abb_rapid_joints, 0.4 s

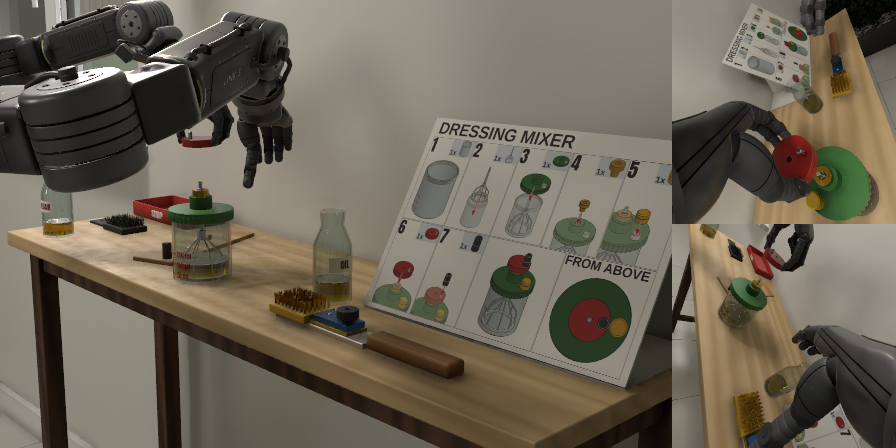R joints 128 87 -114 115 111 -62 -19, 446 -318 209, 7 7 -100, 70 71 10, 81, tips 13 -25 94, 17 104 95, 3 104 96, -11 105 93, -24 99 76. L joints 96 20 -78 88 90 -67 9, 535 -57 227, 0 0 -100, -50 87 0, 46, tips 13 -9 105, 20 -67 105, 5 -67 105, -8 -35 47, -18 -35 43. Torso joints 683. Base. Camera -256 -1255 394, 65 73 -21, 74 -67 1
T_ROB_R: MoveAbsJ [128.4,87.4,-113.5,115.4,110.5,-61.9,-18.6], vmax, fine, tool0;
T_ROB_R: g_MoveTo 80.6;
T_ROB_R: Set_thumb [13.1,-24.8,94.0];
T_ROB_R: Set_index [17.4,104.0,95.1];
T_ROB_R: Set_middle [3.2,104.0,95.8];
T_ROB_R: Set_ring [-10.6,104.5,93.1];
T_ROB_R: Set_little [-24.2,99.5,76.5];
T_ROB_L: MoveAbsJ [96.1,19.9,-78.0,87.5,89.6,-67.4,9.3], vmax, fine, tool0;
T_ROB_L: g_MoveTo 45.5;
T_ROB_L: Set_thumb [12.5,-8.7,104.5];
T_ROB_L: Set_index [19.9,-67.0,105.1];
T_ROB_L: Set_middle [4.6,-66.8,104.8];
T_ROB_L: Set_ring [-8.2,-35.2,47.2];
T_ROB_L: Set_little [-18.3,-34.6,42.9];
Set_torso [682.9];
Set_base [0.0,0.0,0.0];

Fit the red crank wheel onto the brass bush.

T_ROB_R: MoveAbsJ [128.4,87.3,-113.5,115.4,110.5,-61.9,-18.6], vmax, fine, tool0;
T_ROB_R: Set_index [17.7,104.4,94.9];
T_ROB_R: Set_ring [-10.6,104.7,93.0];
T_ROB_R: Set_little [-24.4,100.3,75.5];
T_ROB_L: MoveAbsJ [93.8,20.6,-78.8,88.7,88.1,-65.6,9.4], vmax, fine, tool0;
T_ROB_L: g_MoveTo 31.1;
T_ROB_L: Set_thumb [14.8,-42.6,95.5];
T_ROB_L: Set_index [18.1,-48.4,101.2];
T_ROB_L: Set_middle [4.6,-50.8,100.8];
T_ROB_L: Set_ring [-8.2,-36.2,47.2];
T_ROB_L: Set_little [-18.0,-34.6,42.9];
